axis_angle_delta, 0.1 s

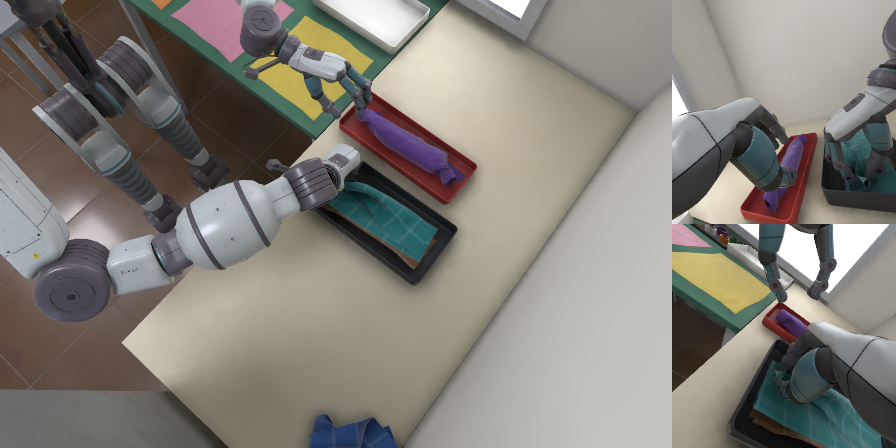R 486 215 33, -1 4 -100, -4 100 4, 10, tips 21 42 153, 30 73 155, 6 73 154. L 418 329 134, 59 0 -81, -73 -41 -54, 44, tips 22 -26 153, 30 -90 155, 6 -91 154. Base. Camera 784 -165 1047, -22 27 -94, 78 63 0

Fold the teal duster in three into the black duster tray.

right position: 0.0 -0.3 0.0; rotation: -0.99 0.10 0.08 0.7; gripper: 1.5; thumb: 0.0 -0.2 0.0; index: 0.0 0.1 0.0; middle: 0.0 0.2 0.0
left position: 0.0 0.0 0.0; thumb: 0.0 0.0 0.0; index: 0.0 0.0 0.0; middle: 0.0 0.0 0.0
base: 0.0 0.0 0.0
